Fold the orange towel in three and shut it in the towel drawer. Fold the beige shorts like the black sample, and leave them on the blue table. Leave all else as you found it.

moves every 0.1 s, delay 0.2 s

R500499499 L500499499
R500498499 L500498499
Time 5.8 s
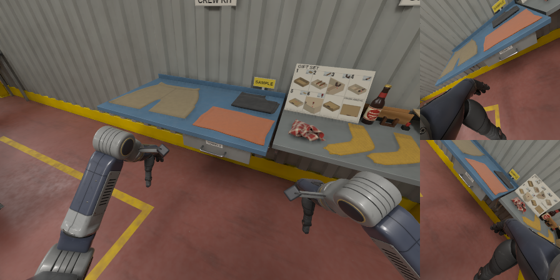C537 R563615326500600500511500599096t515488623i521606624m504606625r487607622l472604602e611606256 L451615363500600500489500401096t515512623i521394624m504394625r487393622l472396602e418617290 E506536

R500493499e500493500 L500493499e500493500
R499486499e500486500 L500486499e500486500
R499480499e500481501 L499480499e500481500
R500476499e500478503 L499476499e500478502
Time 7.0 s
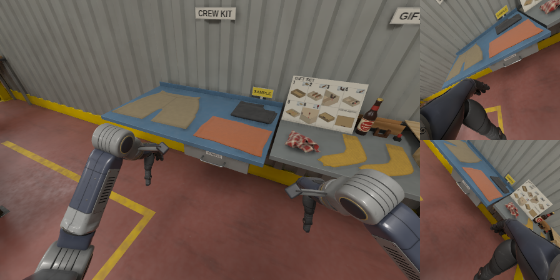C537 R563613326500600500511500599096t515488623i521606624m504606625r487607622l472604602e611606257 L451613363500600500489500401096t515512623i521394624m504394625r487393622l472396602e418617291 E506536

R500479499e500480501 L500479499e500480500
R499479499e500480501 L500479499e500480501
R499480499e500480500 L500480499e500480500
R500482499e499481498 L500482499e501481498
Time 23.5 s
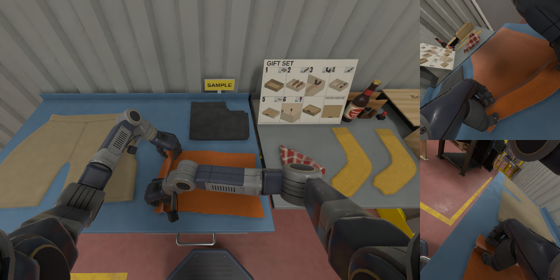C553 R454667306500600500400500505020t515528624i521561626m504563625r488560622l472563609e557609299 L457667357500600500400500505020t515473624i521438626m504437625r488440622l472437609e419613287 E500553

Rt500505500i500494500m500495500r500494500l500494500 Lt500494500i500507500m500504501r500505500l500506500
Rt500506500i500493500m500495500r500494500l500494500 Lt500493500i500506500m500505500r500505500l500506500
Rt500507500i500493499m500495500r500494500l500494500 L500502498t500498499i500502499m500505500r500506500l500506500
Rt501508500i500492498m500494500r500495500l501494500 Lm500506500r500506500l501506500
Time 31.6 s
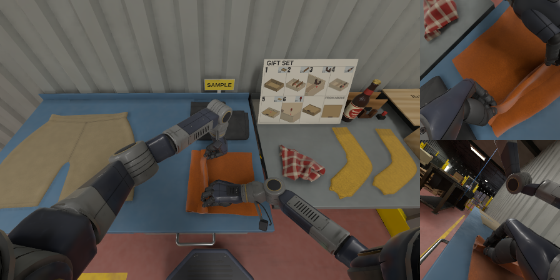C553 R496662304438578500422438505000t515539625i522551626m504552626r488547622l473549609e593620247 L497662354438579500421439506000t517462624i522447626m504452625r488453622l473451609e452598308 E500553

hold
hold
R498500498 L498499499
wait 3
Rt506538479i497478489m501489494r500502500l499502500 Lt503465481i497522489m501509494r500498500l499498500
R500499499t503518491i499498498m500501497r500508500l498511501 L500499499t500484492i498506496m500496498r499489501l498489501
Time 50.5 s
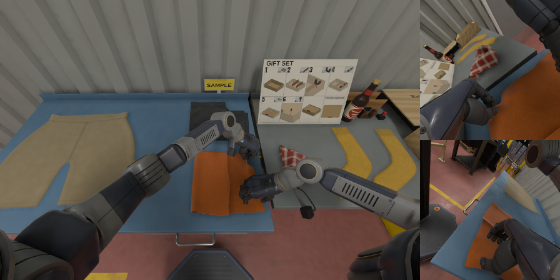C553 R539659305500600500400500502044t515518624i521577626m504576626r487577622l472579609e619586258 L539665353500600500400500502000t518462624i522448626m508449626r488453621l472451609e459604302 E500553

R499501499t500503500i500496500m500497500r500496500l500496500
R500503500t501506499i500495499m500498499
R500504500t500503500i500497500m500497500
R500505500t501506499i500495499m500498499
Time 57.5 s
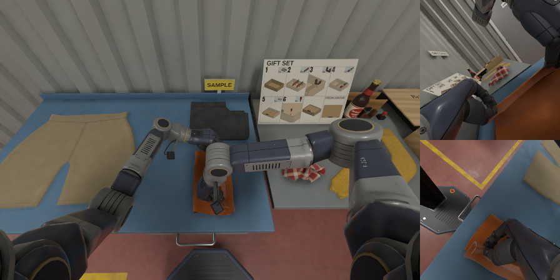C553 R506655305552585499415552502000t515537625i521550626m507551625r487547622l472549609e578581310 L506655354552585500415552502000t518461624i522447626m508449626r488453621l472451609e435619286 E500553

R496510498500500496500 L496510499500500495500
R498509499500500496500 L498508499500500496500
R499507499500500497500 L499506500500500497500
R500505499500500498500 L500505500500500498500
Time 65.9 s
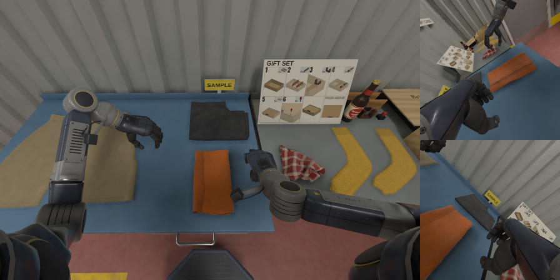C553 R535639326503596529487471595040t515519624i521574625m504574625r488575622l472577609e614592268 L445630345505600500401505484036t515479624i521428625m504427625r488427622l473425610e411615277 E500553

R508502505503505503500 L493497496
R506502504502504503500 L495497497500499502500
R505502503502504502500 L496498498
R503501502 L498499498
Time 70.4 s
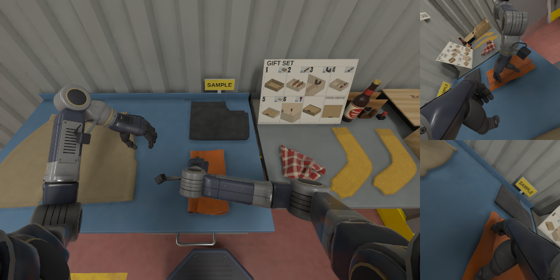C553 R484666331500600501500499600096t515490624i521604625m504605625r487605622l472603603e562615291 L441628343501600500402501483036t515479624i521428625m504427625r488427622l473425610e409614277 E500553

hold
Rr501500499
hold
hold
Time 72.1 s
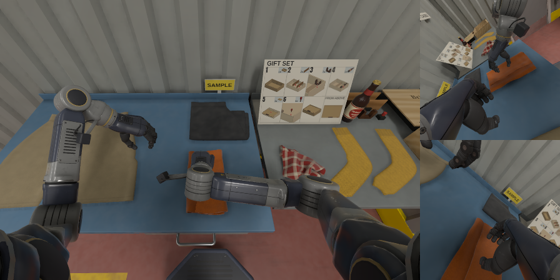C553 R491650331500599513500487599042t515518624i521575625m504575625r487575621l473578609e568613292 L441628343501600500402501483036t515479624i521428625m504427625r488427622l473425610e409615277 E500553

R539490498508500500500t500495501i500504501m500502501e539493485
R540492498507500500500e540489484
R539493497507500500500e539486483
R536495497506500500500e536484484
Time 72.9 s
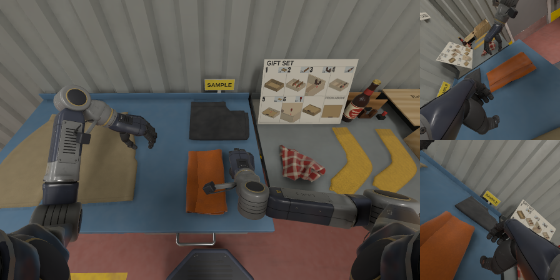C553 R522643330500595532500468595040t515520624i521574626m504575626r487575621l473577609e599605279 L441628343501600500402501483036t515479624i521428625m504427625r488427622l473425610e409615277 E500553

hold
R500500499
R500500499
hold
B496503500
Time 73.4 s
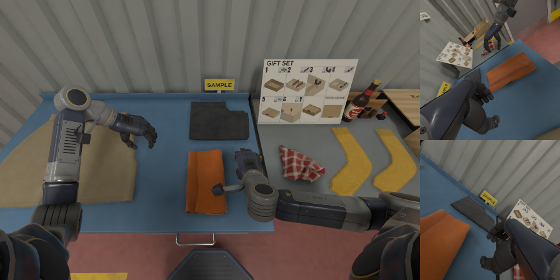C553 R525643330500594534500466594040t515519624i521574626m504575626r487575621l473577609e604601276 L441628343501600500402501483036t515479624i521428625m504427625r488427622l473425610e409614277 E500553

B488508500
B479514501
B472520501
B465525501
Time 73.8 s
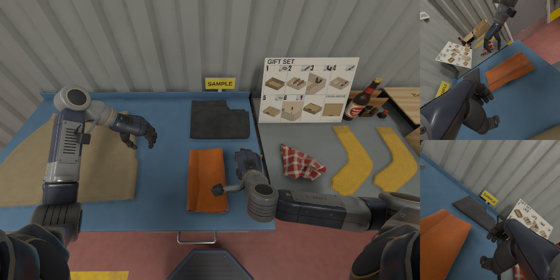C553 R525643329499594534500466594040t515519624i521574626m504575626r487575621l473577609e603601275 L440628342500600500402500483036t515479624i521428625m504427625r488427622l473425610e409614276 E500553

L498500498500500500500 B458529501
B453533501
B449535501
L499499499 B446537502
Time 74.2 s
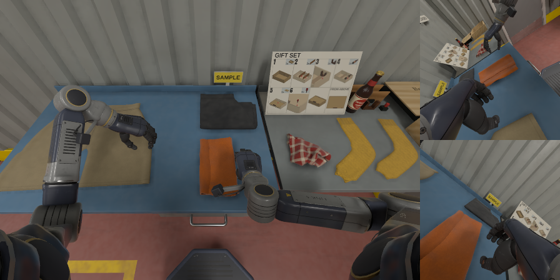C553 R525643330500594534500466594040t515519624i521574626m504575626r487575621l473577609e606601278 L441628343500600500402500483036t515479624i521428625m504427625r488427622l473425610e411615279 E500553

B445538502
B445538502
B446537502
B449536501
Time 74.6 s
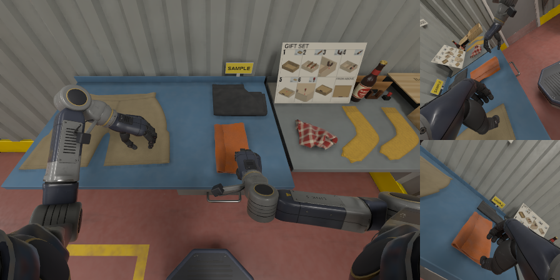C553 R525643330500594534500466594040t515519624i521574626m504575626r487575621l473577609e606601279 L441628343500600500402500483036t515479624i521428625m504427625r488427622l473425610e411614280 E500553

B453533501
B458529501
B464525501
B470521501
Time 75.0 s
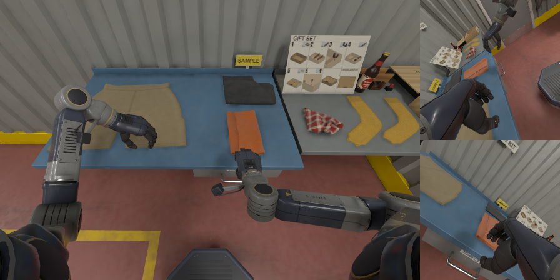C553 R526643331500594534500466594040t515519624i521574626m504575626r487575621l473577609e606602279 L441628344500600500402500483036t515479624i521428625m504427625r488427622l473425610e411614280 E500553

B478515501
B487509501
B495504500
hold
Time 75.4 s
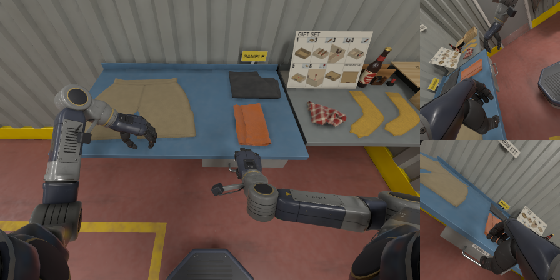C553 R526643331500594535500465594040t515519624i521574626m504575626r487575621l473577609e605602278 L441628344500600500402500483036t515479624i521428625m504427625r488427622l473425610e410614279 E500553

hold
hold
hold
hold
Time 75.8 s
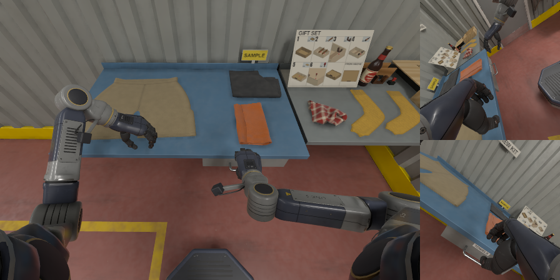C553 R525643330500594534500466594040t515519624i521574626m504575626r487575621l473577609e603601275 L440628343500600500402500483036t515479624i521428625m504427625r488427622l473425610e409614276 E500553

hold
hold
hold
hold
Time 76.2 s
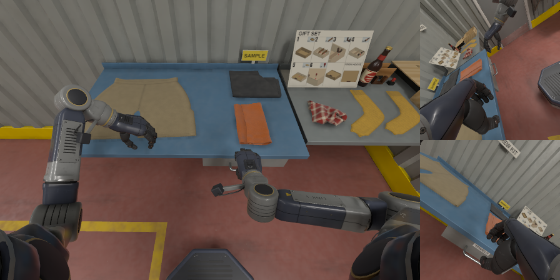C553 R525643330500594534500466594040t515519624i521574626m504575626r487575621l473577609e604601276 L441628343500600500402500483036t515479624i521428625m504427625r488427622l473425610e409614277 E500553

R496498500500499501500
R490497502501498503500e496506499
R484495505502497504500e492510497
R478493508502495506500e489513497
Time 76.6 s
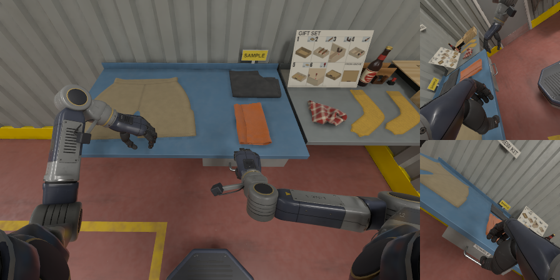C553 R524643331498594534499466594040t515519624i521574626m504575626r487575621l473577609e604602276 L441628343500600500402500483036t515479624i521428625m504427625r488427622l473425610e409614277 E500553

R472490511503494508500e487516496
R469488513504494509500e483520494
R466485514505493510500e480522492
R465482515506493511500e477524489
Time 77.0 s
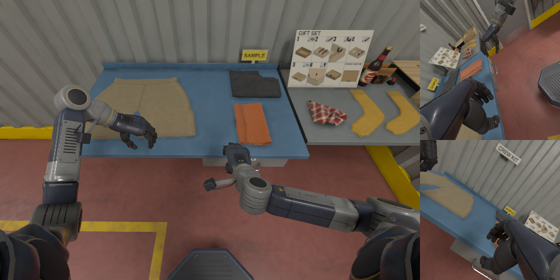C553 R513639335487592537496462592040t515519624i521574626m504575626r487575621l473577609e599607274 L441628343500600500402500483036t515479624i521428625m504427625r488427622l473425610e409614277 E500553

R466480516506493512500e474525486
R469480518507493512500e471525482
R473481518508494512500e468525479
R478483518509496512500e465524475
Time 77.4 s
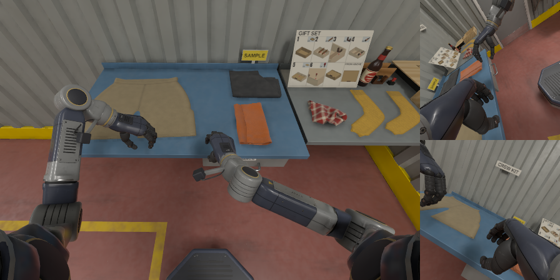C553 R497631343468585542493454589040t515519624i521574626m504575626r487575621l473577609e589617270 L441628343500600500402500483036t515479624i521428625m504427625r488427622l473425610e409614277 E500553

R484488517509497511500e463522471
R491494516508499510500e462519467
R498501513508500509500e461516463
R504509509508501507500e461512460
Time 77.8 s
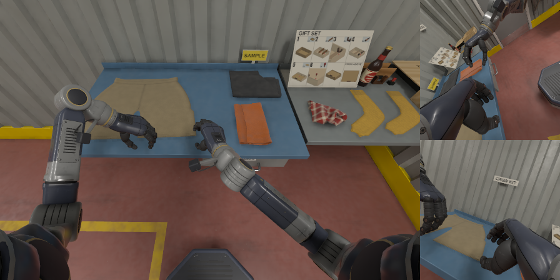C553 R488625351452573549496443582041t515519624i521574626m504575626r487575621l473577609e574628260 L441628343500600500402500483036t515479624i521428625m504427625r488427622l473425610e409614277 E500553

R511515506508503505500e464507460
R517519502508504502500
R523522498508505500500e472499464
R529526494507507499500
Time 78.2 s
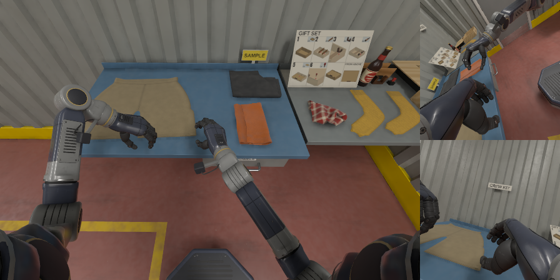C553 R490629356448563557503434575041t515519624i521574626m504575626r487575621l473577609e558633244 L441628343500600500402500483036t515479624i521428625m504427625r488427622l473425610e409614277 E500553

R533531488506508496500
R538533484506510494500
R538535479505511493500e483489468
R539535475503511492500
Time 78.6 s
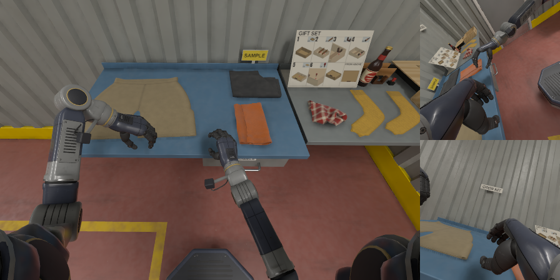C553 R503641353457559569508427567041t515519624i521574626m504575626r487575621l473577609e547631229 L441628343500600500402500483036t515479624i521428625m504427625r488427622l473425610e409614277 E500553

R539533471502510490500e490489473
R537531469502510490500e491489476
R534527469501509490500e493489479
R532524470500508490500e494489482
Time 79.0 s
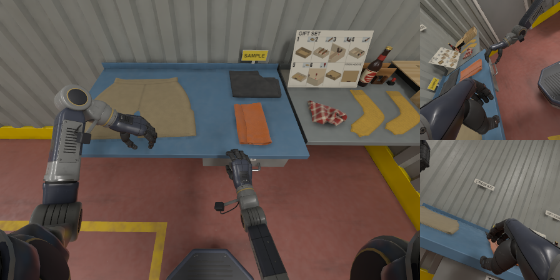C553 R520657342477559577508422562041t515519624i521574626m504575626r487575621l473577609e541626215 L441628343500600500402500483036t515479624i521428625m504427625r488427622l473425610e409614277 E500553

R528519473500507490500e496490485
R523515476500506492500e497492488
R519511480500504494500
R514508486499503495500
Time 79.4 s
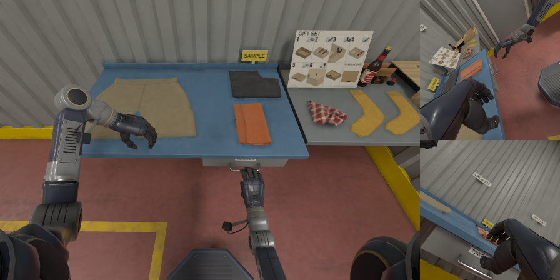C553 R534667329495561579503421561041t515519624i521574626m504575626r487575621l473577609e538621206 L441628344500600500402500483036t515479624i521428625m504427625r488427622l473425610e409614277 E500553

R507504492
R503501497
hold
hold
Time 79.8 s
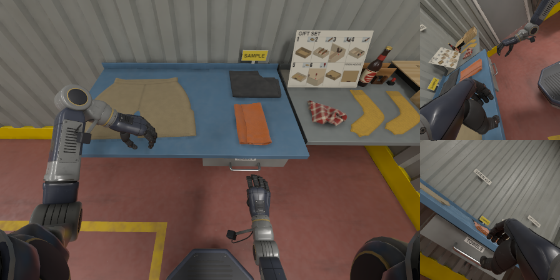C553 R539670324501562579501421562041t515519624i521574626m504575626r487575621l473577609e537619203 L441628344500600500402500483036t515479624i521428625m504427625r488427622l473425610e409614277 E500553

hold
R500501502501500500500t500503500i500498500m500499500r500496500l500496500
R501504504t501512498i500493499m500496499
R501507507501500500500t500504499i500497499m500498499
R501509509501500500500t501512498i500493499m500495499
R501510511502500500500t499496501i500501500m500499500
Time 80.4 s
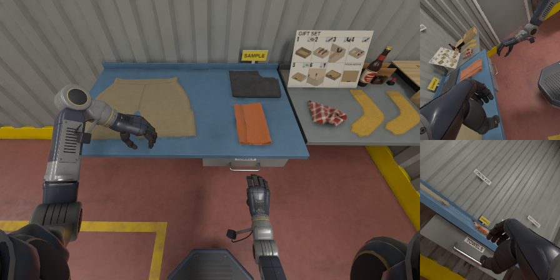C553 R539671325501561579501421561035t515523624i521572625m504573625r487572621l472574609e538620204 L441628344500600500402500483036t515479624i521428625m504427625r488427622l473425610e409614277 E500553

R501513513502500500500i500502501
R502514516502500500500m500501501
R501515517502500500500
R501516518502500500500
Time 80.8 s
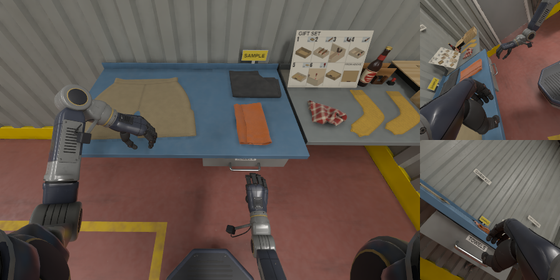C553 R539676331501559581501419559030t515526624i521569625m504570625r487571621l472573609e539624211 L441628344500600500402500483036t515479624i521428625m504427625r488427622l473425610e409614277 E500553

R501516519502500500500
R501515520
R501515520501500500500
R501514519
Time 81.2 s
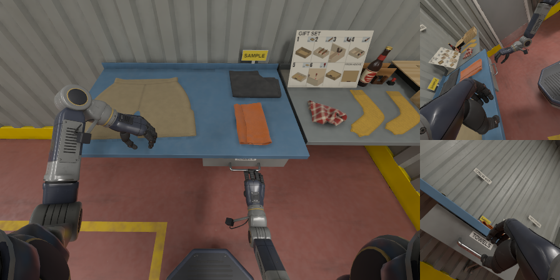C553 R539682339501556583501417556033t515523624i521571626m504571625r487571621l472573609e542629222 L441628343500600500402500483036t515479624i521428625m504427625r488427622l473425610e409614277 E500553

R501513517
R501511515
R500509513
R500507511
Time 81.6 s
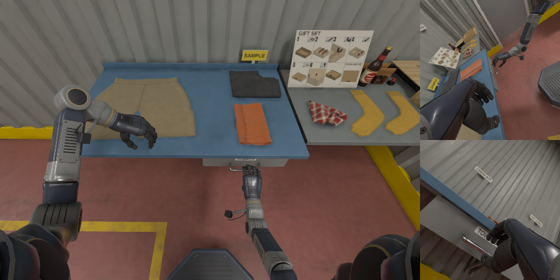C553 R540689348501556583501417556033t515523624i521571626m504571626r487571621l472573609e549632234 L441628343500600500402500483036t515479624i521428625m504427625r488427622l473425610e409614277 E500553

R500505508
R501502504
hold
hold
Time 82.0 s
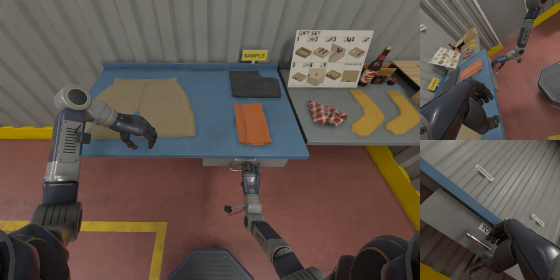C553 R539692353501556583501417556033t515523624i521571626m504571626r487571621l472573609e555633243 L441628343500600500402500483036t515479624i521428625m504427625r488427622l473425610e409614277 E500553

hold
Rt500505500i500494500m500495500r500496500l500495500
hold
Rt500505500i500494500m500494500r500495500l500495500
Rt500504500i500494500m500494500r500496500l500495500
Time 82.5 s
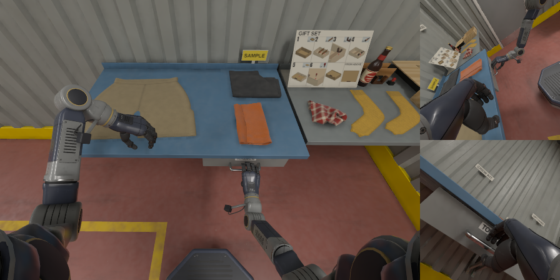C553 R540693353501556583501417556028t515525624i521568626m504569626r487569621l472571609e555633244 L441628343500600500402500483036t515479624i521428625m504427625r488427622l473425610e409614277 E500553

Rt500504500i500494500m500494500r500496500l500495500
Rt500504500i500494500m500494500r500496500l500495500
Rt500504500i500494500m500494500r500496500l500495500
Rt500504500i500494500m500494500r500496500l500495500
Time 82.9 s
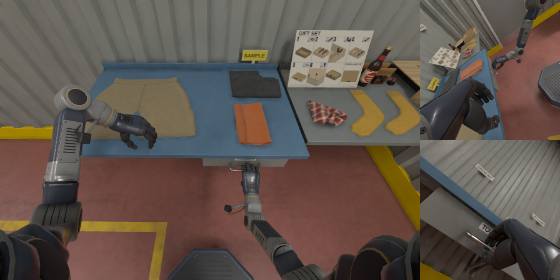C553 R540693353501556583501417556016t515531624i521560626m504561626r487564621l472565609e555633244 L441628343500600500402500483036t515479624i521428625m504427625r488427622l473425610e409614277 E500553

Rt500504500i500493500m500494500r500496500l500495500
Rt500501500i500497499m500499499r500494500l500494500
Rt501516495i499490496m500496497r500490500l500493500
Rt504530486i499483491m500492495
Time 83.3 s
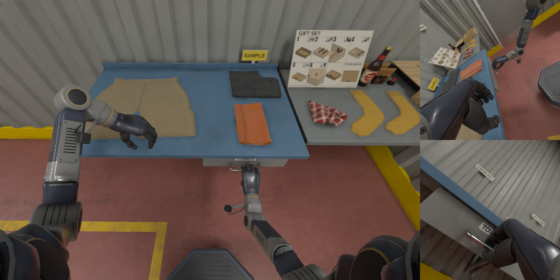C553 R540693353501556583501417556008t515533625i521556627m504556626r487558621l472557609e555633244 L441628343500600500402500483036t515479624i521428625m504427625r488427622l473425610e409614277 E500553

Rt506541478i499479488m501489495r501494498
Rr502492496
Rt505538479i498479489m501490495r502491496l501497499
Ri499482491m500494497r501494497l502496499
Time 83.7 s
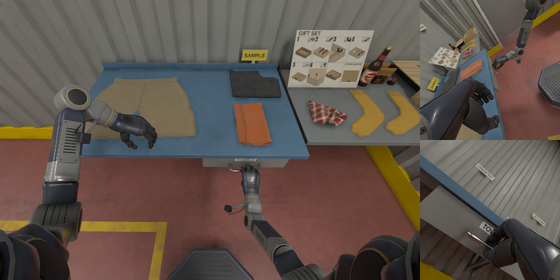C553 R540693353502556583501417556000t516537623i521550624m504552624r487554622l472553609e555633243 L441628343500600500402500483036t515479624i521428625m504427625r488427622l473425610e409614277 E500553

hold
Ri499483492m500495498
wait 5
Rm500497498l502496498
hold
hold
R500496496
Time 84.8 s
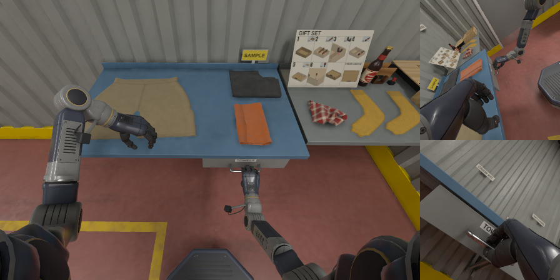C553 R540693353502556583500417556000t516537623i520549624m504549624r488552621l472553609e555633244 L441628343500600500402500483036t515479624i521428625m504427625r488427622l473425610e409614276 E500553

R500496493
R500496490
R500496488
R500496486
R500496484
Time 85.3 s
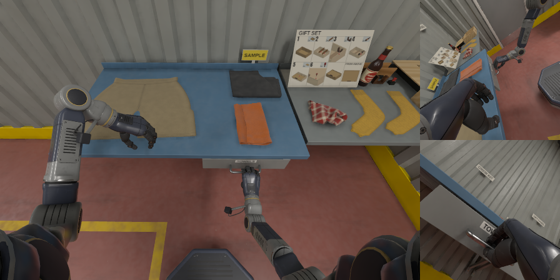C553 R540693351501556583500417556000t516537623i520549624m504550624r488552621l472552609e554633241 L441628343500600500402500483036t515479624i521428625m504427625r488427622l473425610e409614276 E500553

R500497483
R500497482
R499497480t504537480i499484492m500498499l502497499
R499497478
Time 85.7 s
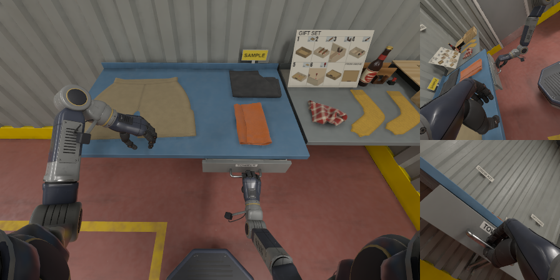C553 R540693345501556583500417556000t516537623i520549624m504550624r488552621l472552609e550632235 L441628343500600500402500483036t515479624i521428625m504427625r488427622l473425610e409614276 E500553

R499497477
R499497476 L500499498
R499497476
R499497476
